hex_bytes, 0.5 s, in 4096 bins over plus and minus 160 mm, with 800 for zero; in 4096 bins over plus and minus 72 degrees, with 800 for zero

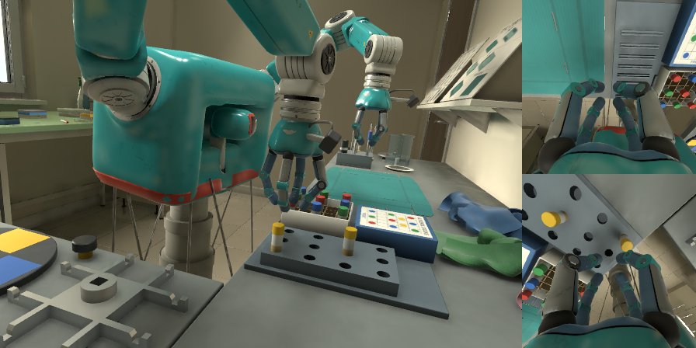R 58 148 492, -1 100 0, -93 -1 38, 31, tips 0 -22 123, 23 0 123, 0 22 123, -22 0 123. L 273 73 811, -2 100 0, 47 1 -88, 21, tips 0 17 123, 17 0 123, 0 -17 123, -17 0 123. Base. Camera 250, 2 22 98, 100 -8 0

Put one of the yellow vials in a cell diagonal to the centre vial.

97682F8978017F87BAC0C800800800800800800800800800800800800800800800800800800D55800800800800800800800800800800800800800800800
